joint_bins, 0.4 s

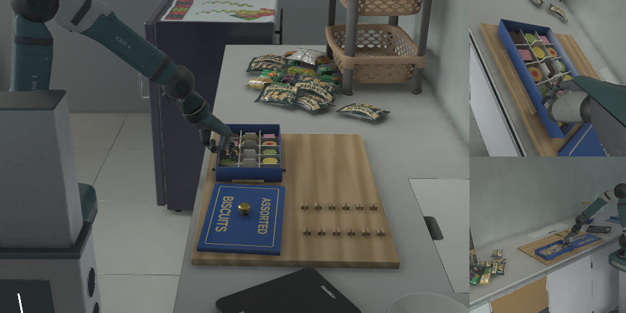R joints 67 1 132 19 0, 236 -371 53, -6 14 -99, 39 -91 -15, 0, tips 33 78 95, 29 110 122, 5 41 64. Torso joints 535. Base. Camera -1228 -470 783, 90 3 -44, 2 -100 -1

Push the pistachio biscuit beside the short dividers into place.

126 130 126 128 128 0 128 128 128 128 130 127 128 128 128 128 128 128 128
